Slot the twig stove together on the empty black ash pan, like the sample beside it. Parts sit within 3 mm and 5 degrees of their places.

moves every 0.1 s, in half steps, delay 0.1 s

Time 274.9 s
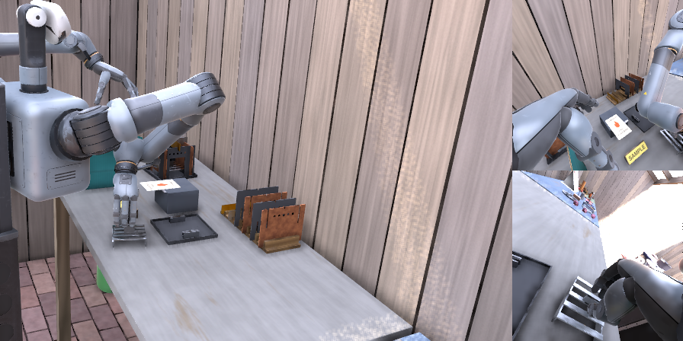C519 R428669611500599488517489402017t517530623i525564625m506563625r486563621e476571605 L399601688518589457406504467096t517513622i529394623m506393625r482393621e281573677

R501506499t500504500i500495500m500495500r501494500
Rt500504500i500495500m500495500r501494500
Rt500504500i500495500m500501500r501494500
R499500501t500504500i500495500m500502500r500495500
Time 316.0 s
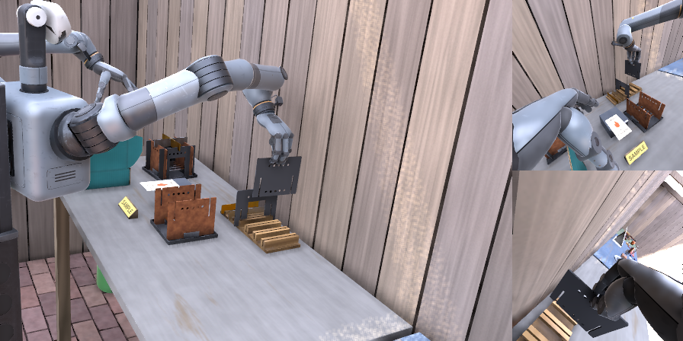C519 R531619632504600494561493421000t517539622i524553625m506552624r487549621e482555574 L399601688518589457406504467096t517513622i529394623m506393625r482393621e281572677

R473488503500480500500t505534482i498475487r501493496e494482478
R463486504500472500500e492480470
R456488505501466499500e493484463
R455488503501464501500e494488460
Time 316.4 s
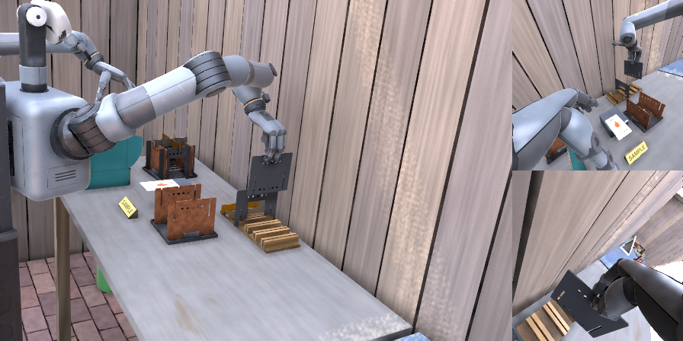C519 R525617633505600495574493433000t517539623i524553625m506551624r487548621e481552570 L399601688518589457406504467096t517513622i529394623m506393625r482393621e281572677

R456488505501464501500
R456490505500464500500m500493497
R454492506500464500500
R454494506501464501500
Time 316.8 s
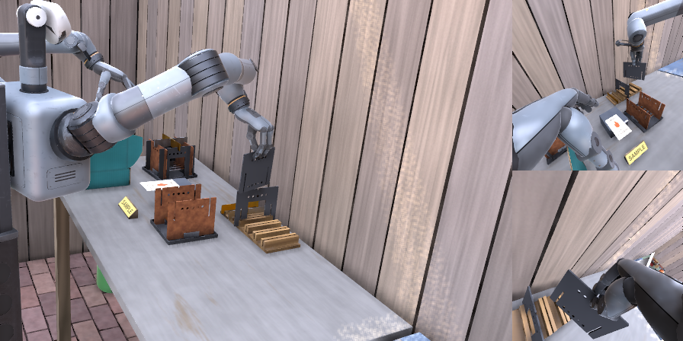C519 R515615634507600497590493456000t517539623i524553625m506551624r487548621e479550561 L399601688518589457406504467096t517513622i529394623m506393625r482393621e281572677

R453494505501464501500
R456494505500464500500
R456496505500464500500
R454496506501464499500
